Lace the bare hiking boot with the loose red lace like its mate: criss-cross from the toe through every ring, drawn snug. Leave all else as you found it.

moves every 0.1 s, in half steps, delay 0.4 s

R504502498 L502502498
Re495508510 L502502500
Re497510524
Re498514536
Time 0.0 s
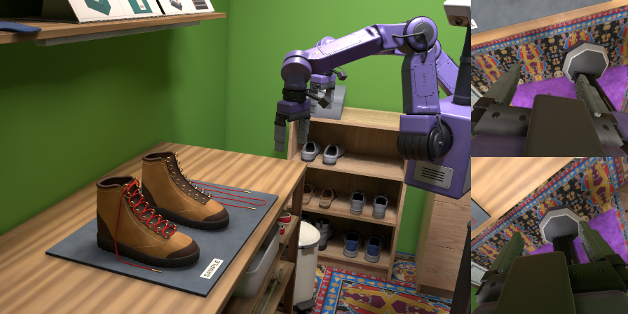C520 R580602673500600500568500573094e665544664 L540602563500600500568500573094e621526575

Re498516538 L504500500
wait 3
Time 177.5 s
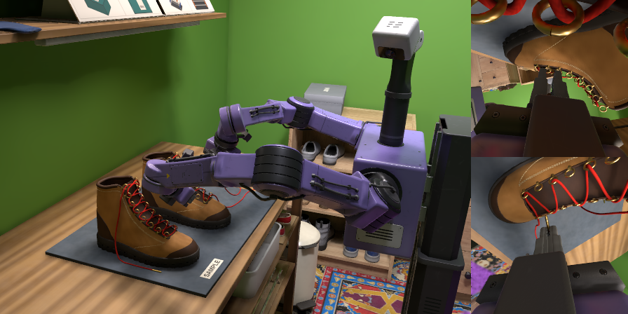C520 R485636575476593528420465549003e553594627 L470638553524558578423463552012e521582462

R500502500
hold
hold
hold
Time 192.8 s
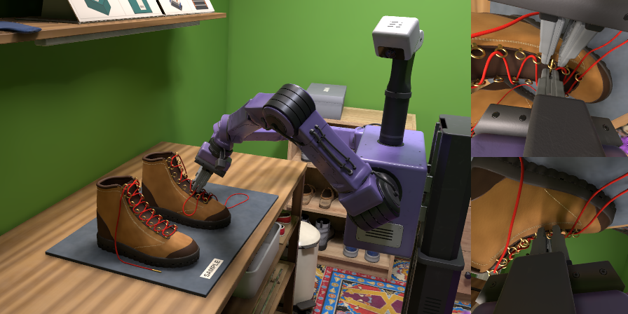C520 R475640579463558427588547493012e568620659 L474640571453588506588547493003e529561496

hold
R500502500502500500488
hold
hold
hold
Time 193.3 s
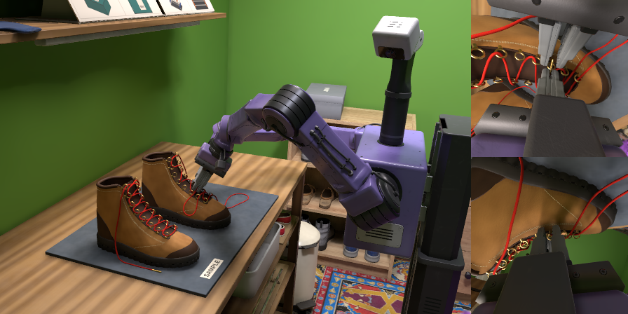C520 R474641579463558427588547493012e568620658 L474640571453588508588547493003e529561495

hold
hold
L500502500500500500510
L500502500500500500509
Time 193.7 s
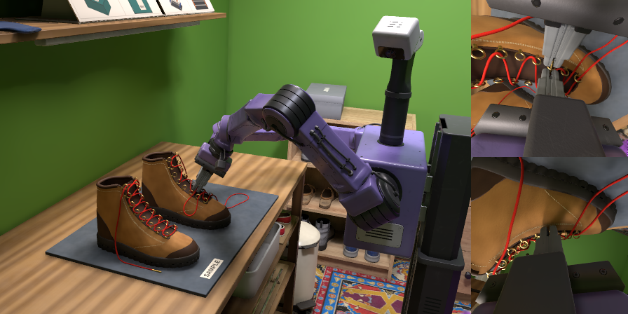C520 R474641579463559428588547493003e568620658 L474640571453588508588547493003e529561495

hold
hold
hold
hold
hold
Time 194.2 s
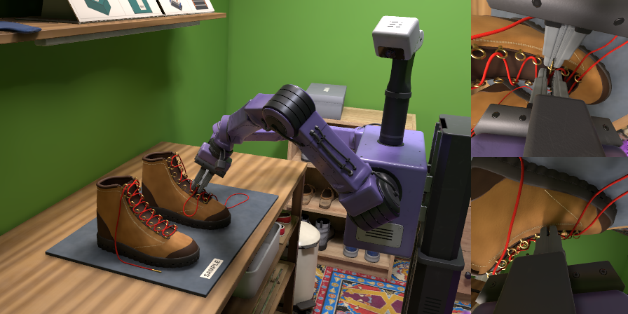C520 R474641579463559428588547493003e568620658 L474640571453588508588547493012e529561495

hold
R502502502
R502502506
R501502514
R503502522
R504502532e509502511
R506502536500500498500e513504513 L502500498
R508502536503504490500 L504490496500504500500
R512504533505508480500 L505478490498508502500
R515508525510512466500 L497474484498518508500
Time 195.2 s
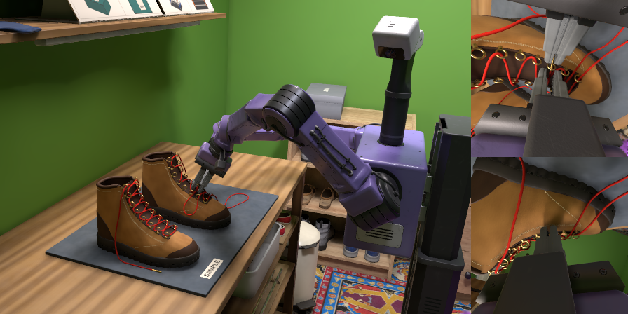C520 R474641581463559428588547493003e569620659 L474640571453588508588547493012e529561495

R517514517513514455500 L485482477497526512500
R515518513515518447500 L475492477497530512500
R515520515517518443500e468454466 L473500478497528510500
R520526533521518447500 L481502485498520506500e490514465
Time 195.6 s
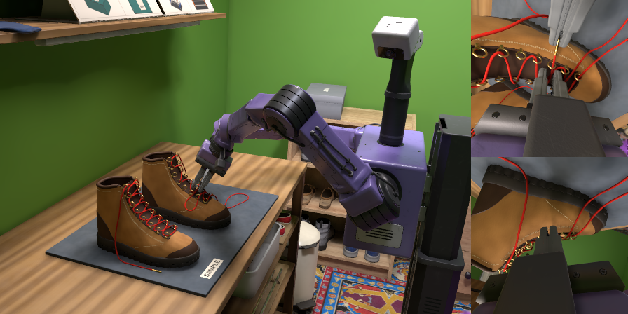C520 R476641587464561429590543492003e571619661 L474639571453588509588547491012e529560494

R525530555525516455500
R529540586528514469500
R530544606531510482500e521480521
R531548620533508490500e530490532
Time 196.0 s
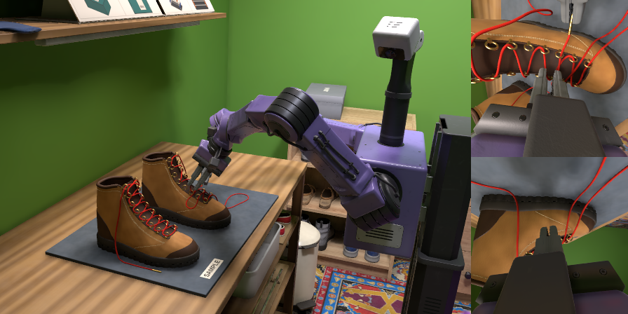C520 R478643589477574437597518486003e567612658 L471636567450585515582552478012e529561487

R531548622533506492500
R530548618531504492500
R528546610528504494500
R523540589524502493500e519498517
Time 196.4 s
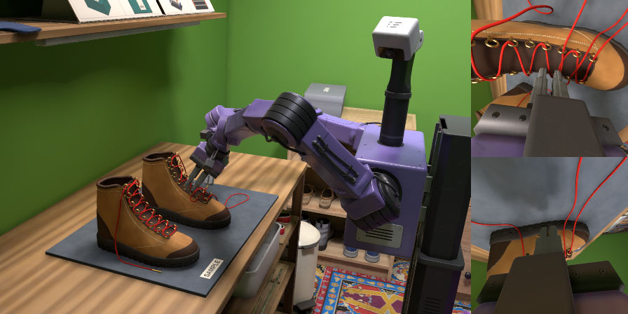C520 R482649601489586450598500478003e567607658 L470636566450585517580553473012e528562484

R518532569518500495500
R512520541512500497500
hold
hold
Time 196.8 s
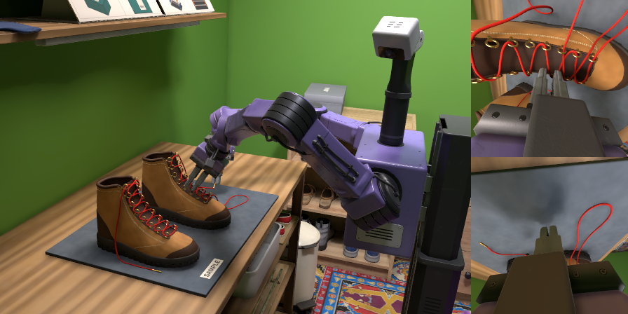C520 R487656621492594467597500475003e573606663 L470636566450585517580553473012e528562484

R500502500
hold
hold
R497504490508500498527 L517504513498500494500
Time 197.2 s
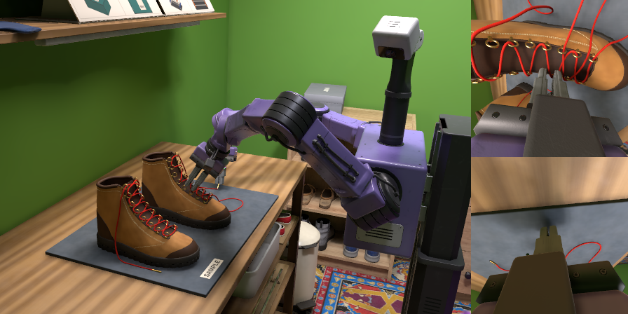C520 R490660630494597475597500475003e575607665 L470636566450585517580553473012e528562484

R495504478518500495500 L533506526495500486500
R492504465528500494500 L544514536493500482500
R490504463535500492500 L540520536493500480500
R490504465533500492500 L527518526
R492502471526500493500 L513512515498500492500
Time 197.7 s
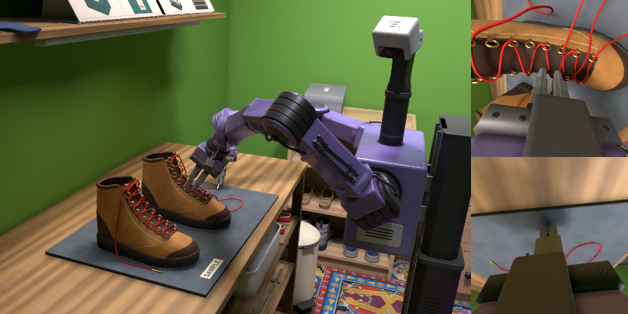C520 R490660630494597476597500475004e574607665 L471636567450585517581553473012e528562484

R495502482516500495500 L504504504
R498502492508500498500
hold
R500502500
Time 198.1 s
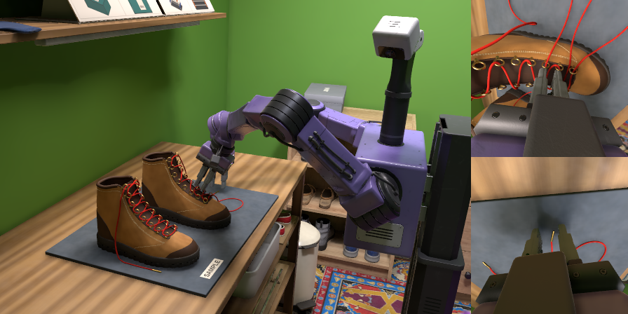C520 R488661624498600493597500475030e568602658 L477638573459590513586543472012e527562491

hold
hold
hold
hold
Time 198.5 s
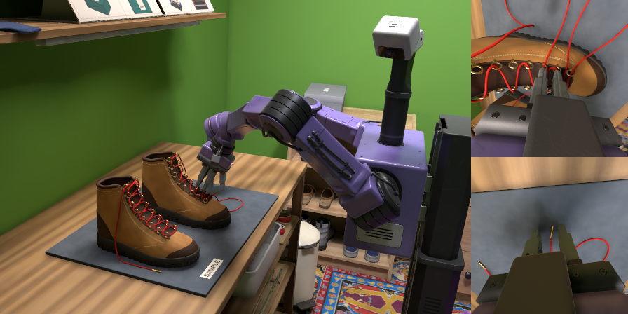C520 R488661622500600500597500475030e565601654 L478639573460591513586542472012e527562491

R500504498
Re500502500
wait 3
R498504492500512498492
R495506484500524498500e491476481
R491508473500536500500e484460469
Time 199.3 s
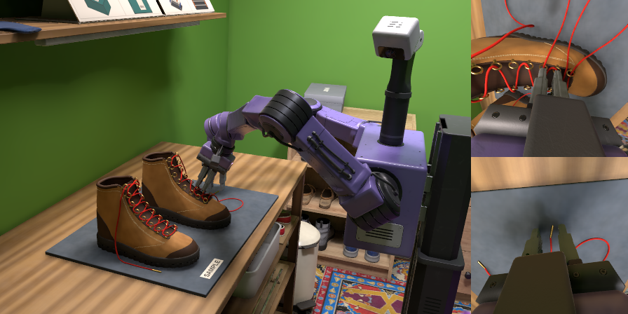C520 R488661622500600500597500475030e565601654 L477639573460591513586542472012e527563491

R490510469500540500500e486442459
R491514475500534500500e488446459
R493518486500524500500e490458465
R496516494500514500500
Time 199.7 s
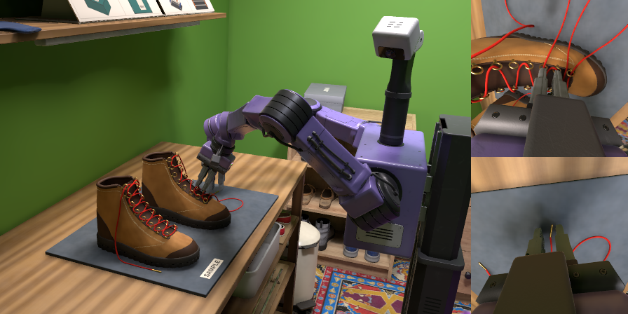C520 R487662621500600500595500470022e564600653 L478639573460591513586542472012e527563491

R498510500
hold
hold
hold
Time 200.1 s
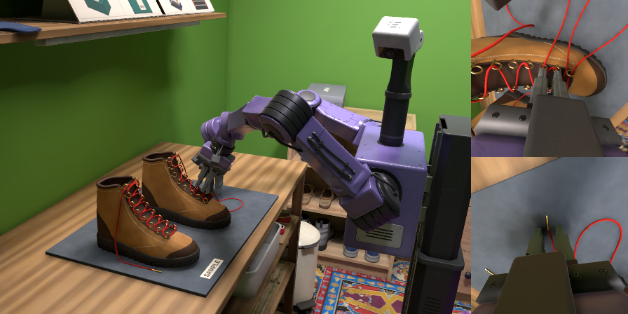C520 R486663616501600500587499452022e562593647 L477639573460591513586542472012e527563491

hold
hold
R500502500500500500478
hold
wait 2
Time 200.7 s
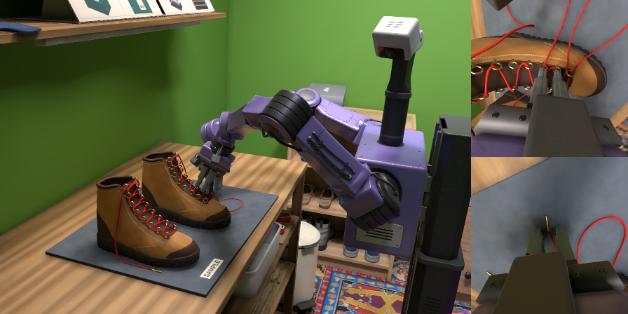C520 R486664616501600500586499449022e562592646 L477639573460591513586542472012e527563491

hold
hold
R502478500502494502500e508474496
R506450502502486504500e517446491
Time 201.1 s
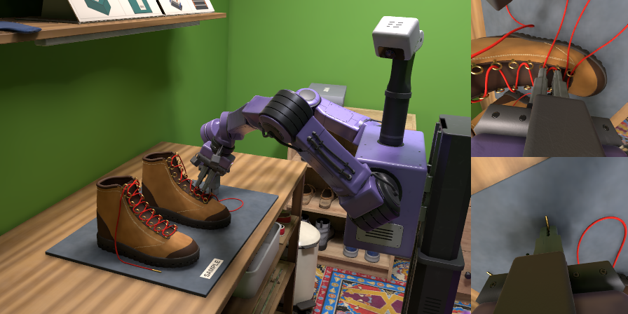C520 R485664616501600500586499449003e562592646 L477639573460591513586542472012e527563491

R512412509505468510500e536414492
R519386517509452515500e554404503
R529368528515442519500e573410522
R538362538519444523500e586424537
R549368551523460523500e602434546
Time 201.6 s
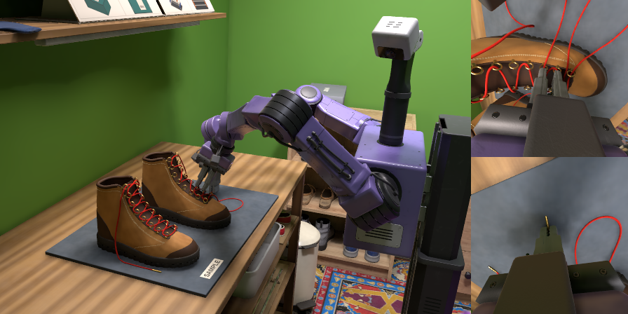C520 R486660617499600501588501453003e562589645 L477639573460591513586542472012e527563491

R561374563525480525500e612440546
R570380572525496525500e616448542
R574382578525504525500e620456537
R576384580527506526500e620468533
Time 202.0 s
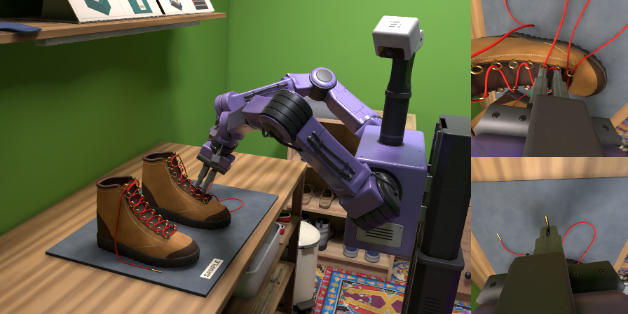C520 R490638621486599507597515483004e573574648 L477639573460591513586542472012e527563491

R576382580527508528500e616482532
R576382580527508528500e610498534
R576382582527508528500e604508532
R576382582527508528500e594520531
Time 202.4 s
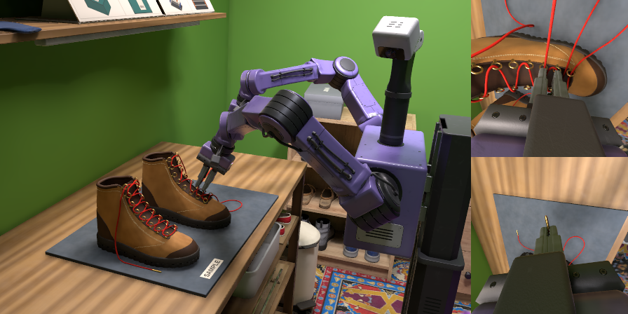C520 R502618633471594519594532490003e592565656 L477639573460591513586542472012e527563491

R576382580527508528500e578540538
R576380580527510528500e558558545
R576380580527510528500e542564544
R577378584527510528500e534562538
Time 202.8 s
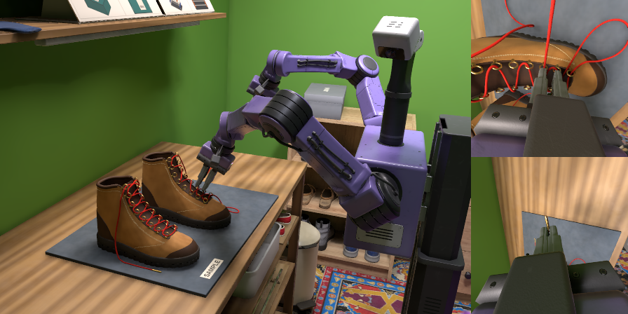C520 R514598646457584533588548493003e611564662 L477639573460591513586542472012e527563491

R578378582527510528500e528554530
R580378583527510528500e525546523
R578380580527510528500e521538517
R572390574523508525500e521528511
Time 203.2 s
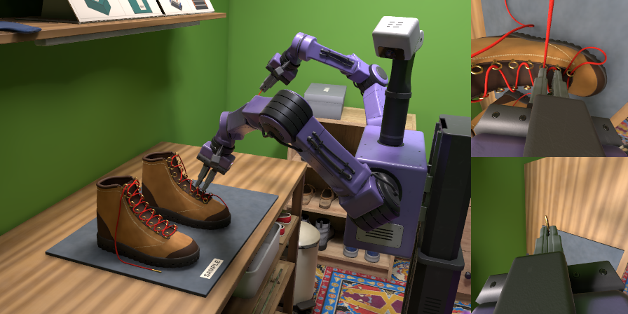C520 R526578659446570546579562498003e623573669 L477639573460591513586542472012e527563491

R564402566521508523500e516520507
R551422551517506519500e508514504
R540442536513504515500e500510504
R523468521e500504502
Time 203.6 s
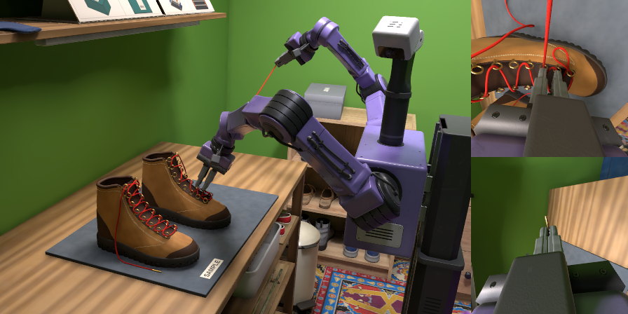C520 R539557672438553558568573504003e627582674 L477638573460591513586542472012e527563491

R511486511504502504500
hold
hold
hold
